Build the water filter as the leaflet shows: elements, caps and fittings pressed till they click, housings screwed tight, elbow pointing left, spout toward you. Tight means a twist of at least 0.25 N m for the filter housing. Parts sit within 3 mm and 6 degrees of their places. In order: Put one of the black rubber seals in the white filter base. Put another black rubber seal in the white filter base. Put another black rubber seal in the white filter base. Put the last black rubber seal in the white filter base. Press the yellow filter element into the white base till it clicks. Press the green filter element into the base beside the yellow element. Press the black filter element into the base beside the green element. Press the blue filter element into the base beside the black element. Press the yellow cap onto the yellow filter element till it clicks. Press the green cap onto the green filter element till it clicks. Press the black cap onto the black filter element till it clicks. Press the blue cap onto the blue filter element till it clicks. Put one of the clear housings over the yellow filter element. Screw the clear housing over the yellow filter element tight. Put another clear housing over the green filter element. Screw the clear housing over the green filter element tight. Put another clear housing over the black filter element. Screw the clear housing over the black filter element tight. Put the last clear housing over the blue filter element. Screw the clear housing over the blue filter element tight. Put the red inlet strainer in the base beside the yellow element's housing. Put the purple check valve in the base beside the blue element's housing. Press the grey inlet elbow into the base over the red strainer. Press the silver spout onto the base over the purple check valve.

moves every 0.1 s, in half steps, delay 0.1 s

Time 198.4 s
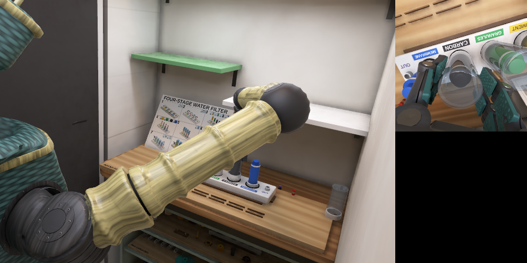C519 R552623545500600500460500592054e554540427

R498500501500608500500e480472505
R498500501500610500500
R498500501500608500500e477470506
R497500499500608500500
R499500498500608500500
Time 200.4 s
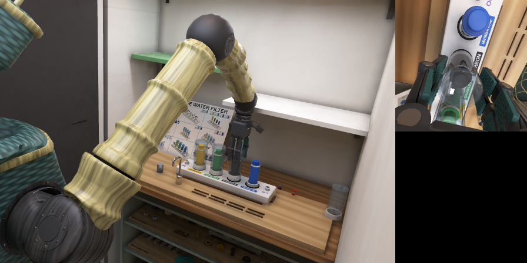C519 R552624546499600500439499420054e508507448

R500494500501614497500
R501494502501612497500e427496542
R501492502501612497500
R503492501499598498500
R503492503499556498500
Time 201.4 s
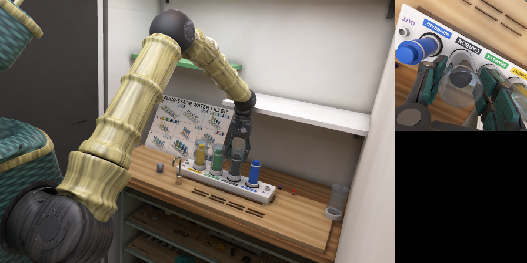C519 R551624546499600500405499530054e485506462

hold
hold
hold
R498500501500484500500
R497500499498442501500e539496475
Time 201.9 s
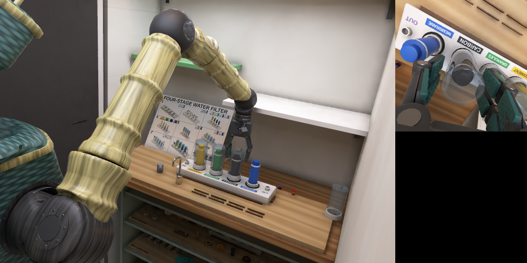C519 R552623546500600500404500528063e485506462

R499500498497406499500
R502502499499390498500
R498502501500388500500e574500455
R496500502500388500500
R500500500500388500500
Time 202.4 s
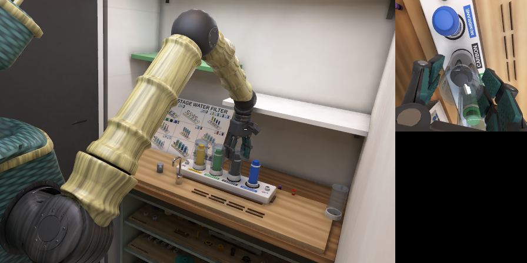C519 R551623546500600500419500441063e499506453

R499502498499390498500e569516459
R497502499499388498500
R497500499498388501500
R498500501498390501500e565528468
R498502501500388500500
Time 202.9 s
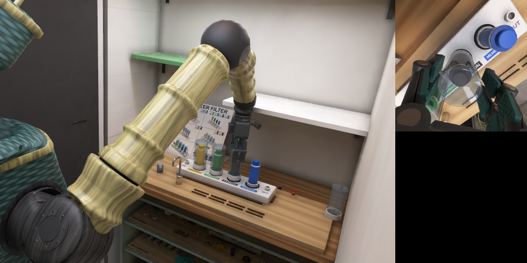C519 R551623546500600500512500401063e517510443

R498500501500388500500
R498500501500390500500e556534474
R496500502499388498500
R497502499499388498500e551538477
R497500499500388500500
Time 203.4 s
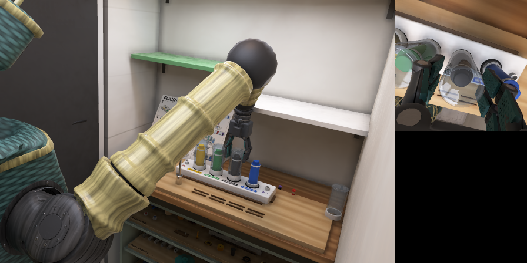C519 R551623546500600500593500463063e533518435

R498500501500388500500
R498500501500388500500e540538486
R496500502500392500500
R498500501500392500500e533538489
R498500501499394498500
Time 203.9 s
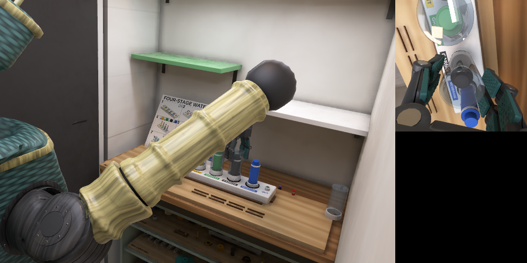C519 R551623546500600500578500562063e544529430

R498500501499394498500e529536491
R496500500500392500500
R499502498500394500500
R498500501500394500500
R498498501500396500500e520532495
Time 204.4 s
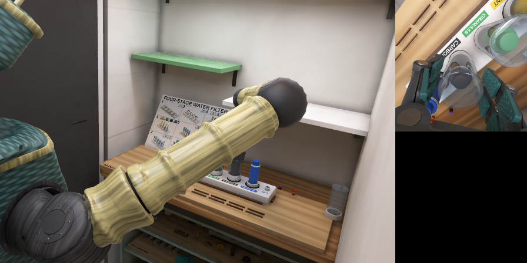C519 R552624546500600500489500599063e552538428

R498498501500430500500
R500500500500472500500
hold
hold
R497500499500502500483
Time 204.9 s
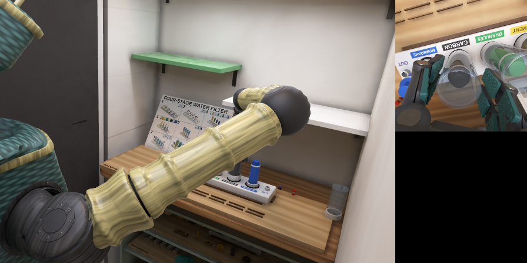C519 R552623546500600500449500586063e554542427

hold
hold
hold
R497500503500502500500
R497500503500536500500
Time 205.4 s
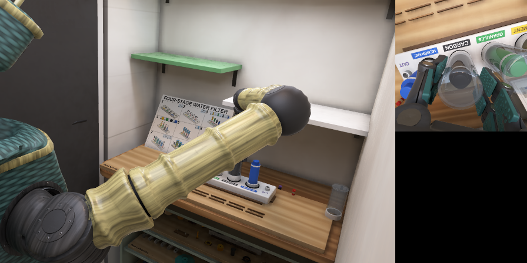C519 R552623545500600500450500587054e554542427

R497500503500580500500e487480506
R498500501500604500500
R498500501500608500500e480470505
R498500501500608500500
R498500501500610500500
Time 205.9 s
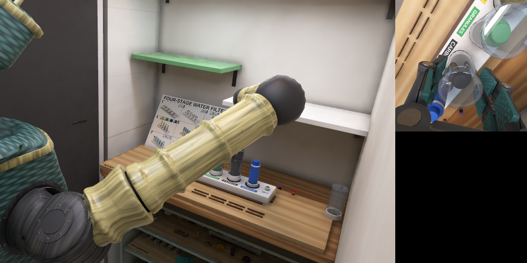C519 R552623546500600500527500596054e551536428

R497500499500608500500e475468507
R499500498500608500500
R498500496500608500500e467466511
R498500496500612500500
R497498497498614501500e461462516
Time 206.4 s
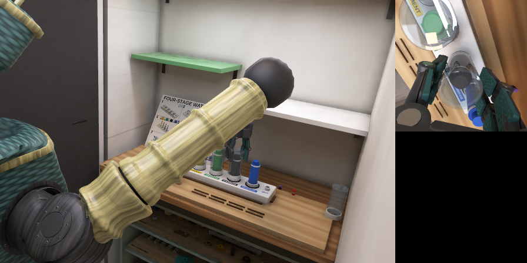C519 R552624546500600501596500527054e543527431

R496498495498614501500
R496498495498612501500
R496498495499614503500e451466523
R496498495499614503500
R496498495499614503500e448470526
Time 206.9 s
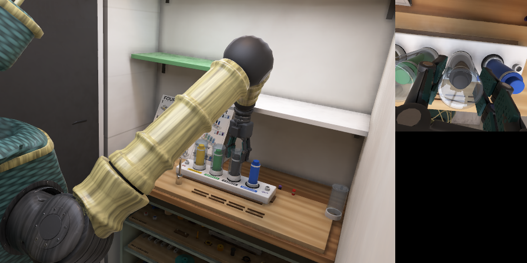C519 R552624546501600501569500428054e531517436

R497496497499614503500
R497496497501614502500
R497496497501614502500e437474531
R497496499503614501500
R497494499502614499500e433478535
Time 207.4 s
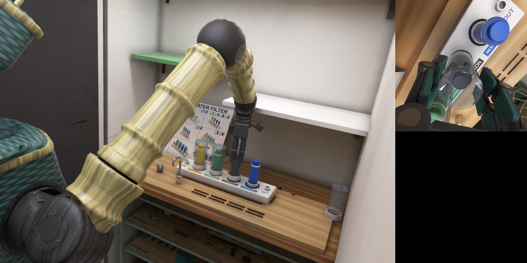C519 R552624546500600500470500405054e515509444

R498494501502614499500
R498494501502614499500
R501492502501614497500e427492542
R501492502499612498500e432498543
R502492504500612500500e428504544
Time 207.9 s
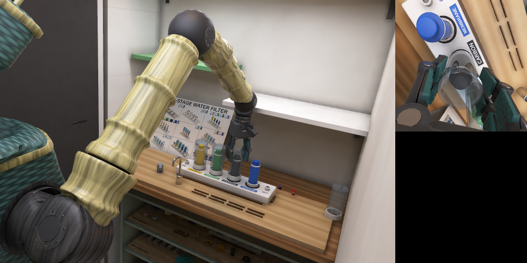C519 R551625545499600500402499482054e497506455

R503492503502590499500e440506537
R503492503501546497500e469502519
R505492502501514497515e491498504
R504492500501502497509e496498500
hold
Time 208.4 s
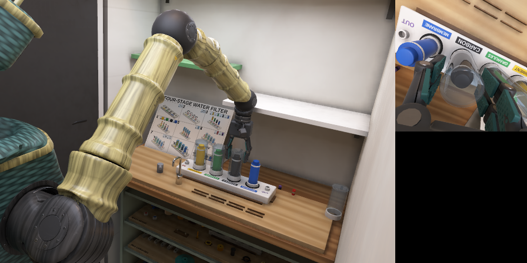C519 R552624546500600500406500534068e486507462

R498498501
hold
hold
R499500498500478500500
R497502499498434501500
